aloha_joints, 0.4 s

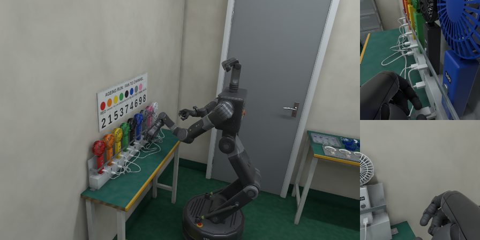R joints 41 66 -82 129 -25 -72 145, 445 -250 160, 67 33 -67, 67 -66 34, 9, tips 17 30 106, 18 64 108, 7 43 74, -10 40 66, -21 39 59. L joints 44 0 -43 64 -20 -102 133, 595 138 92, 51 5 -86, 6 -100 -2, 2, tips 18 -34 106, 18 -57 109, 7 -45 65, -10 -42 59, -22 -41 53. Torso joints 353. Base. Camera -188 1802 1023, 27 -88 -38, -95 -32 7
[0.762, -0.007, -0.752, 1.125, -0.354, -1.777, 2.329, 0.02, 0.018, -0.034, 0.106, 0.018, -0.057, 0.109, 0.007, -0.045, 0.065, -0.010, -0.042, 0.059, -0.022, -0.041, 0.053, 0.714, 1.145, -1.432, 2.245, -0.429, -1.249, 2.537, 0.10, 0.017, 0.030, 0.106, 0.018, 0.064, 0.108, 0.007, 0.043, 0.074, -0.010, 0.040, 0.066, -0.021, 0.039, 0.059, 0.353, 0.000, 0.000, 0.000]

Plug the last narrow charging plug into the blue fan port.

[0.792, -0.002, -0.758, 1.070, -0.329, -1.713, 2.329, 0.00, 0.018, -0.044, 0.101, 0.020, -0.047, 0.103, 0.007, -0.045, 0.063, -0.010, -0.043, 0.056, -0.022, -0.042, 0.051, 0.714, 1.145, -1.432, 2.245, -0.430, -1.248, 2.538, 0.09, 0.018, 0.030, 0.106, 0.017, 0.064, 0.108, 0.006, 0.043, 0.074, -0.010, 0.041, 0.066, -0.021, 0.039, 0.058, 0.353, 0.000, 0.000, 0.000]
